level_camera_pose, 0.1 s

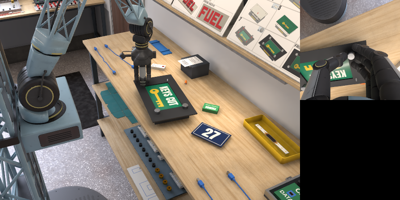R -49 788 1295, 0 100 0, -4 0 100, 20, tips 0 -19 175, 30 14 176, 0 24 178, -30 14 176. Camera 869, -1 57 82, 100 2 0
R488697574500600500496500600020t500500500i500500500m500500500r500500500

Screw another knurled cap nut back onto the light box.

R488697574500600501537500593006t500509497m500491498
